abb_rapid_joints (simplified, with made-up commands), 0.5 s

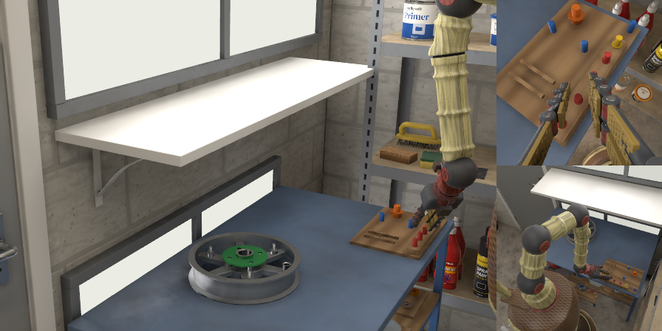R joints 24 29 63 101 -150 52 10, 381 -272 83, 33 -57 -75, -87 -49 0, 26. Torso joints 408. Base. Camera 172 1495 819, 36 -87 -32, -92 -39 2
MoveAbsJ [23.7,29.2,62.7,100.9,-150.2,52.0,10.2], v10, fine, tool0;
g_MoveTo 26.0;
Set_torso [407.6];
Set_base [0.0,0.0,0.0];

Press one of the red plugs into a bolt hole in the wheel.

MoveAbsJ [22.9,32.5,63.5,97.8,-149.9,52.8,11.0], v50, fine, tool0;
